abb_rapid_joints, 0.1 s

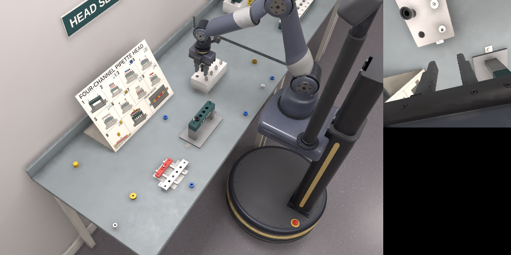R joints -15 33 88 0 59 -76, 491 117 154, 1 0 -100, -100 -1 -1, 36. Torso joints 549. Base. Camera -124 1115 1262, 34 -51 -79, -83 -56 1
MoveAbsJ [-15.1,32.8,88.2,0.0,58.6,-75.8], vmax, fine, tool0;
g_MoveTo 36.3;
Set_torso [549.3];
Set_base [0.0,0.0,0.0];

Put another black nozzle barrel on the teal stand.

MoveAbsJ [-9.3,35.0,85.5,-0.3,58.9,-81.4], vmax, fine, tool0;
